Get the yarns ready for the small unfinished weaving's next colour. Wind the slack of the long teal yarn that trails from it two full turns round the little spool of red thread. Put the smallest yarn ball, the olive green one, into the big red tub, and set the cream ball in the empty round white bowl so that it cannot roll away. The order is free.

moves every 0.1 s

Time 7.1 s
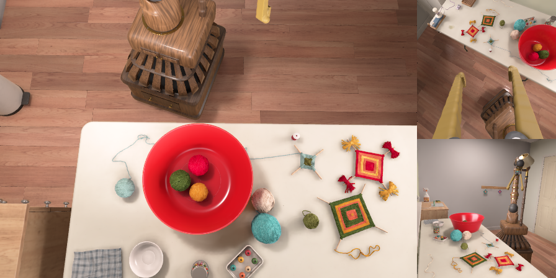C576 R559678390527591468420503440140

R500500500500500500460
R496501496500501500460
R490502489500503500460
R481503479499506501460
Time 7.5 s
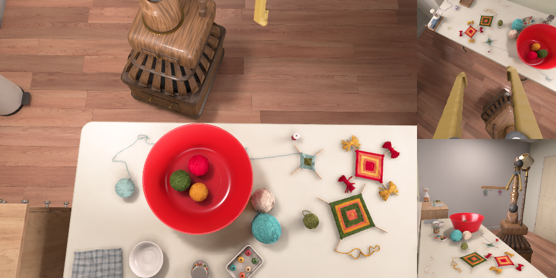C576 R556679386526591467418503442128

R473505470498509502460
R468507464496511503460
R465509460495512503460
R464509459495513503460
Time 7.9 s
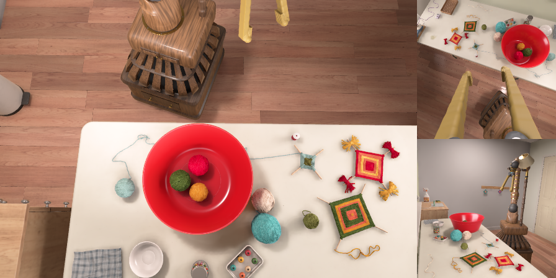C576 R541682370518590459410498456092

R464509458494513504460
R465510458493513505460
R465510458493513505460
R466510457493512504460
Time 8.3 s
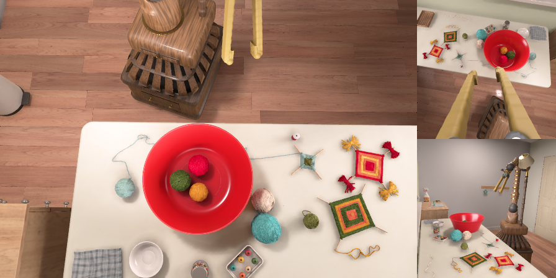C576 R526687351505587450404491474056

R467511457493512504500
R467511457492512505500
R468511456492511505500
R469513455492510505500
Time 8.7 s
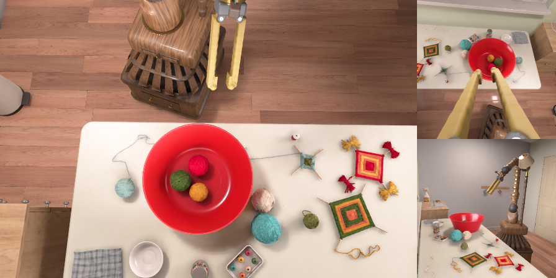C576 R511692332492582443402484491030

R470514455492510505500
R472515455492509504500
R475515454492508504500
R477517453492507504500
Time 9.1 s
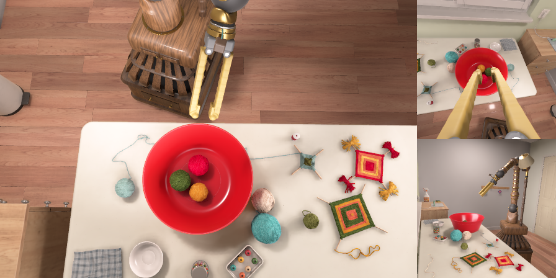C576 R499699312480575437403478505030

R480519453492507504500
R485521453493505503500
R490524453493503503500
R498528454493502502500
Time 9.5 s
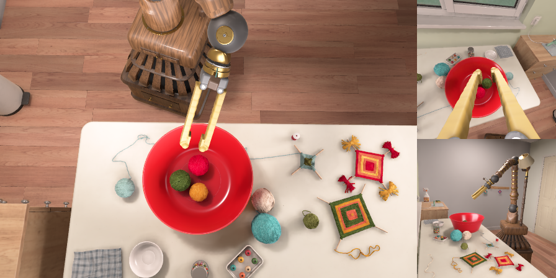C576 R493709291473568432404476514030

R507531456494500502500
R518533462494498501500
R528533469495495500500
R537532477495493500500
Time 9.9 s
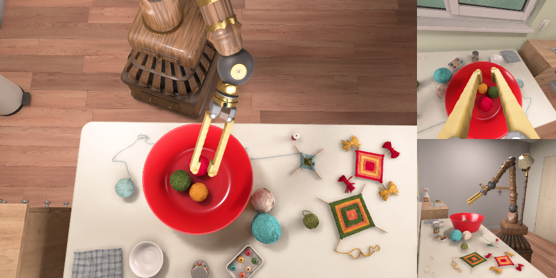C576 R502723276475563427404475512030

R543531484496492499500
R546530491497491498500
R548528496497491497500
R549526499497490497500
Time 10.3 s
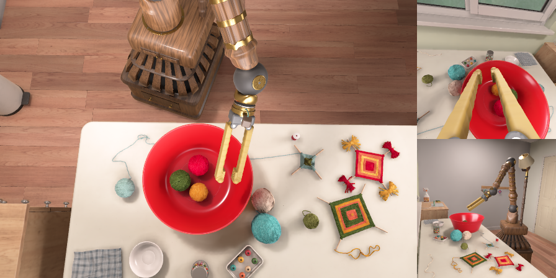C576 R523736272485560421403478501030

R550526502498490496500
R550525505499490496500
R550523506500490496500
R550523507501490495500
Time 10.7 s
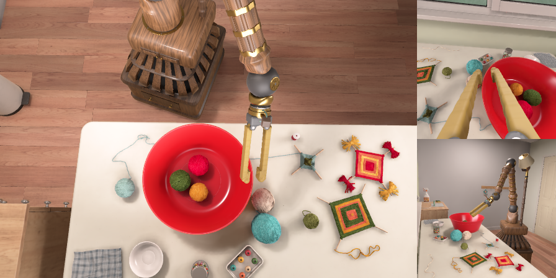C576 R545747274499559420402483488030

R550523509501490495500
R550523510501490496500
R549522510501490496500
R549522511502490495500
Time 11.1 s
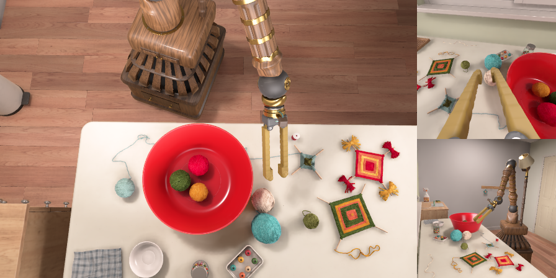C576 R566758278513560421404488475030

R549523512503491495500
R548523511503491496500
R548524511502491497500
R548524511502492497500
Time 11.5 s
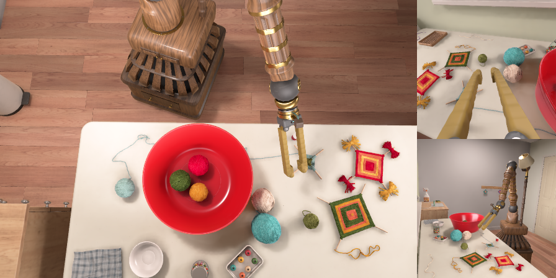C576 R588769283525562426407494463030

R548526512503492497500
R545528511504493497500
R544529509503493497500
R540533507503494498500
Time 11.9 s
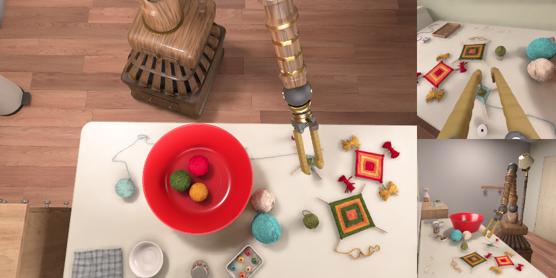C576 R608782288534565432411498454030

R534535504503495499500
R524530501502496500500
R513522498502498500500
R505513498
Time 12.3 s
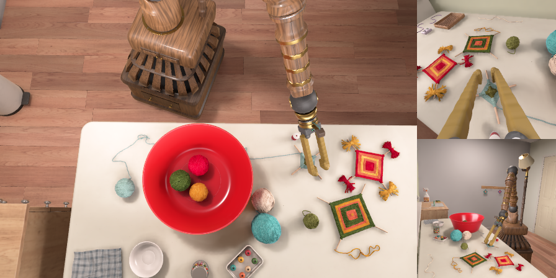C576 R617794288536567435413500451030

hold
R500500500
hold
R500500500
R500501499
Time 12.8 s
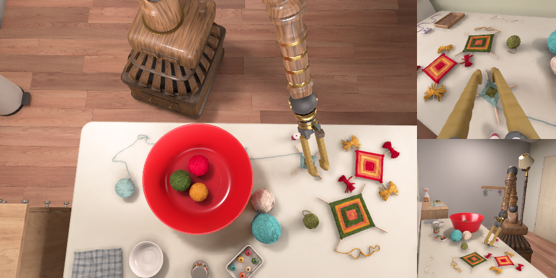C576 R617795288537567435413500451030

R500503499500502500500
R499505499500503500500
R499505498500503500500
R499504498500503500500
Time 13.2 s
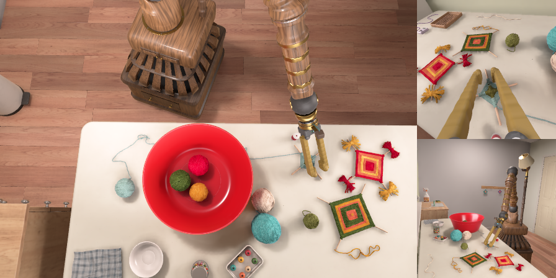C576 R617797287534567434411500454030

R499504499
R499505500
R500505500
R500505500
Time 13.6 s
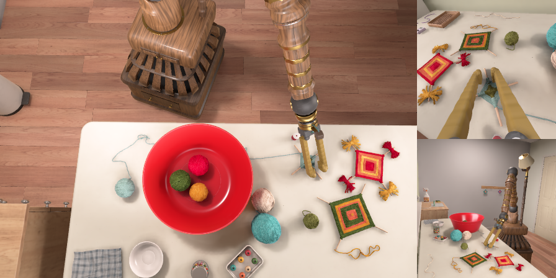C576 R616799287533567434411500455030

R500506500
R500506500
R500500500
hold
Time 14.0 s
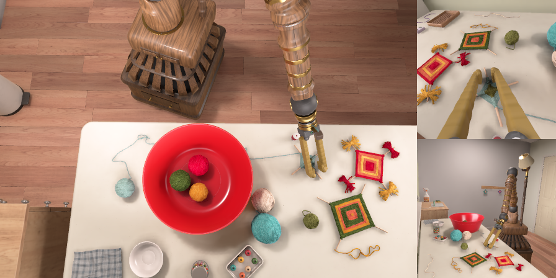C576 R616800287533567434411500455030

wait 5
R500501500500500500490
R500501500500500500490
R500501500500500500490
hold
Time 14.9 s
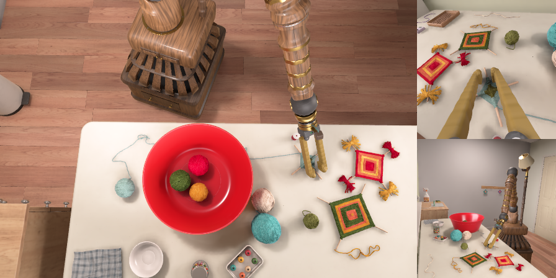C576 R616800287533567434411500455027

hold
R500501500500500500485
hold
hold
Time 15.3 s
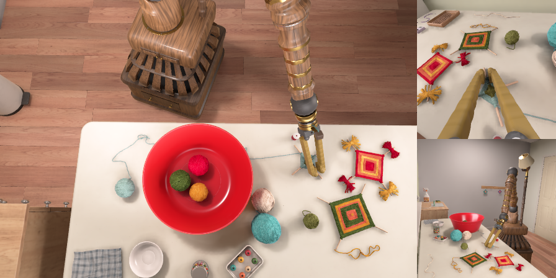C576 R617800287533567434411500455010

hold
hold
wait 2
R499491500
R500481500
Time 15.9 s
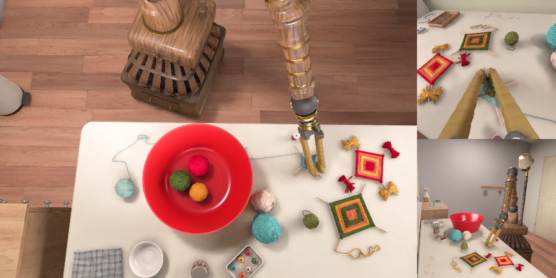C576 R616798287533567434411500455009

R503471501
R508466503
R518472509
R529481515
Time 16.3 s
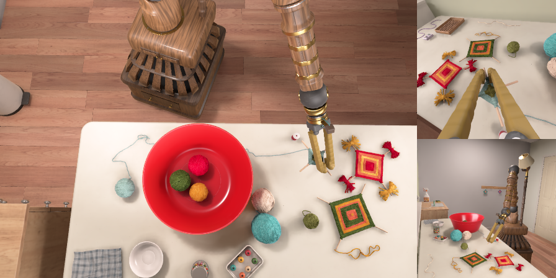C576 R621786289533567434411500455009

R539487519
R545489520
R547490522
R547490523
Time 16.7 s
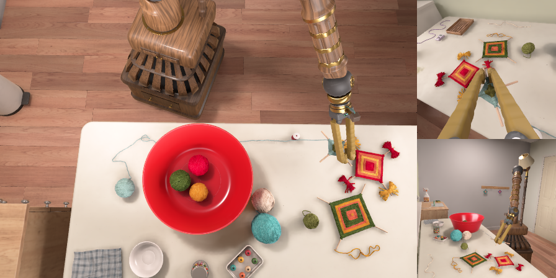C576 R642781299533567434410499456009

R548490522
R546490521
R539492521
R531493521
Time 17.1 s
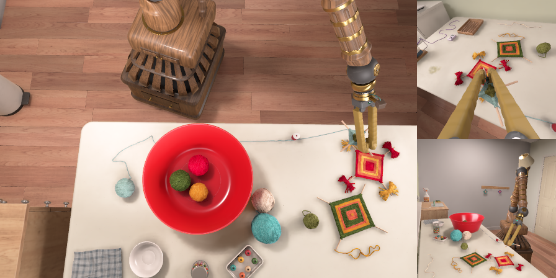C576 R661777309532567434410499456009

R517495521
R504497521
R492499520500499499500
R481500517
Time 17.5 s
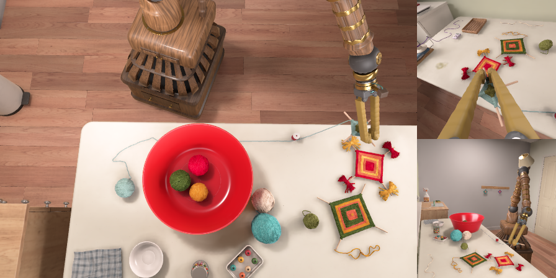C576 R662776317533567433411500455009

R467500510
R456499503
R450500499
R448500499
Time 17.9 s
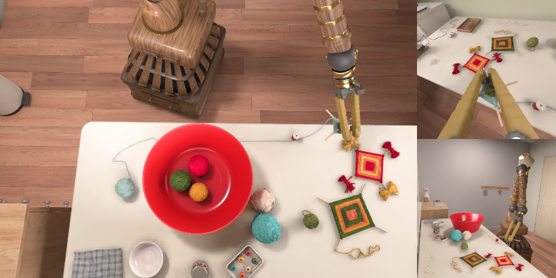C576 R641776319534566434411501455009

R447500499
R447500500
R447502499
R450504499
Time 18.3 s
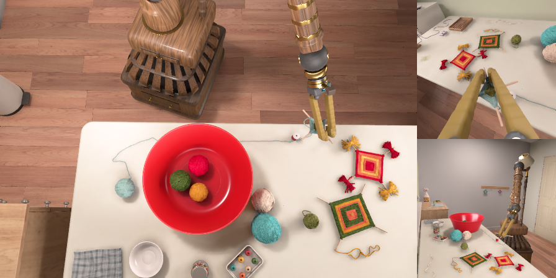C576 R618777319535566434411501454009

R458510500
R467516499
R475517497
R478516493
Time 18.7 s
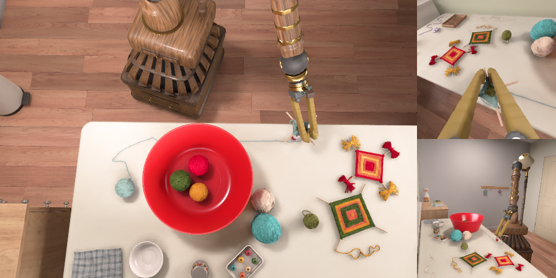C576 R604783318534567434411501454009

R478513482500501501500
R478508471
R483503462
R491500458
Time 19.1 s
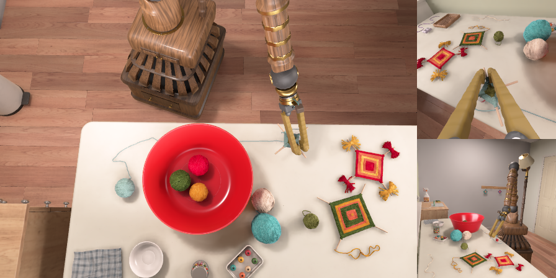C576 R596786304534567434411500455009

R502499462
R511500470
R517500476
R523500480
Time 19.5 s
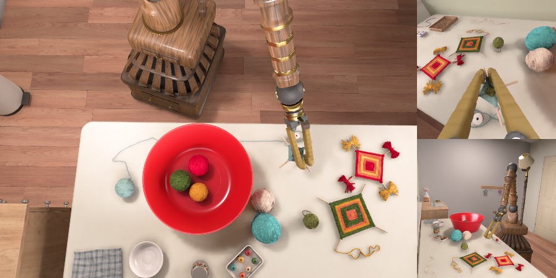C576 R602787291533567434411500455009

R534499486
R544498492
R550499499
R552499505
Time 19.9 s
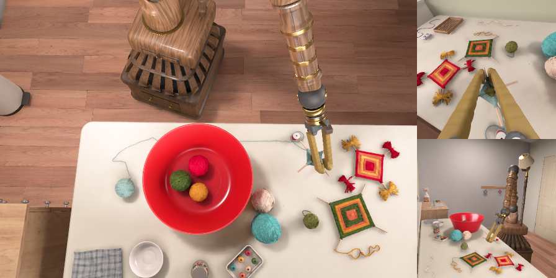C576 R619786288533567434410500456009

R552499508
R551499508
R545499510
R536500512
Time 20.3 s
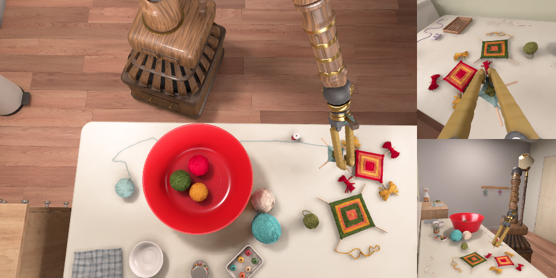C576 R641787292532567434410499456009

R523499513
R512499514
R504499509
hold
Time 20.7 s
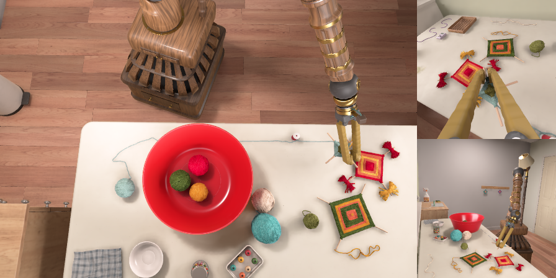C576 R647786298533567433410500455009

hold
hold
hold
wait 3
R499500509
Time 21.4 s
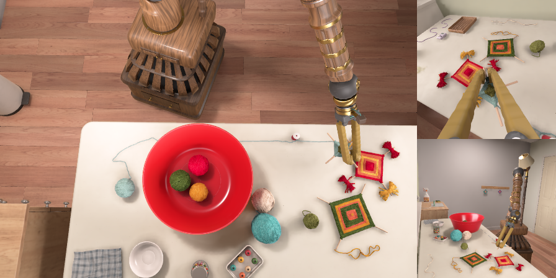C576 R647786298533567433411500455009

R495500517
R484499521
R472499522
R462499522
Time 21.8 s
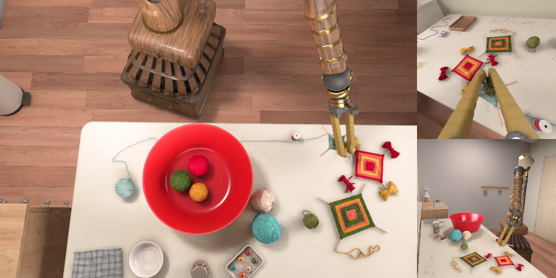C576 R642786305533567433411500455009

R454500522
R452500523
R452501523
R453501515
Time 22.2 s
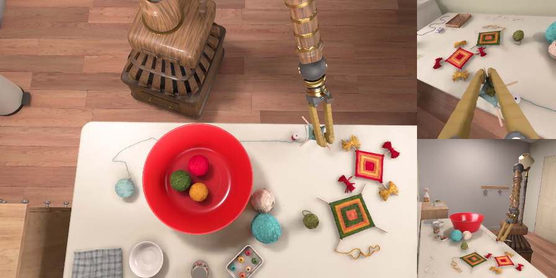C576 R620786316534566433411500455009

R455500507
R464500499
R473499492
R475500483
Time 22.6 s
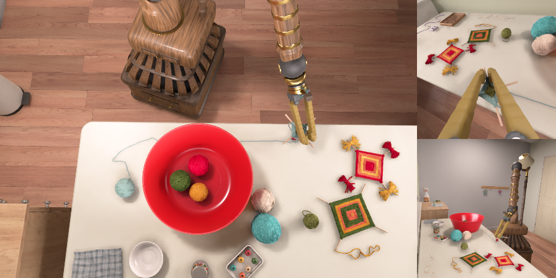C576 R604786317534567434411500455009

R476500477
R482500475
R490500475
R498500471
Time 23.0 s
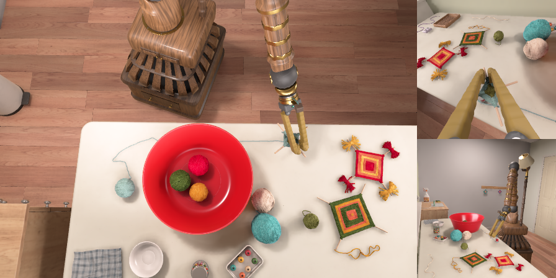C576 R596786306534567434411500455009

R504499466
R509500471
R513499478
R523500481
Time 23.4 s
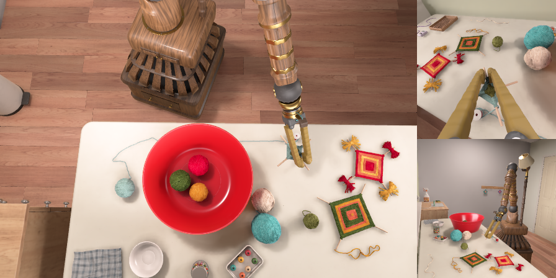C576 R600786293533567434411500455009

R533500483
R541500490
R544502497
R536507500
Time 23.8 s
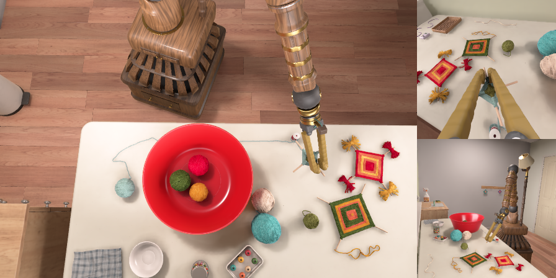C576 R617787289533568434410500455009

R524512500
R513520500
R504524500
R500522500
